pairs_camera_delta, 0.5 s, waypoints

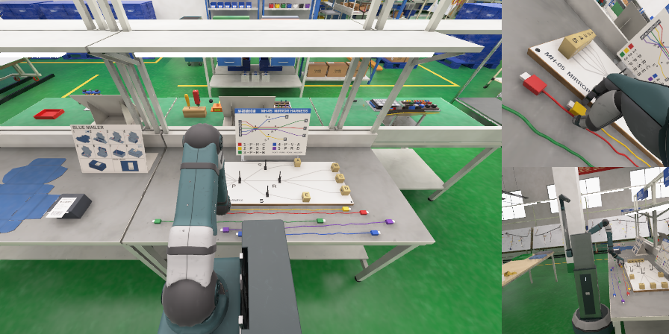R -138 222 994, 0 70 72, 1 -72 70, 15, tips 15 26 125, 15 69 126, 6 43 75. Base. Head -92 46. Camera 1710, 0 -70 -72

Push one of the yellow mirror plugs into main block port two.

position x=+3 y=+7 z=+2 rotation rx=-0.1 ry=+0.2 rz=+0.0 grip=+1 thumb thumb_x=+0 thumb_y=+0 thumb_z=+0 index index_x=+0 index_y=+0 index_z=+0 middle middle_x=+0 middle_y=+0 middle_z=+0 | base forward=+0 left=+0 turn_left=+0.0 | head pan=+0.1 tilt=+0.0
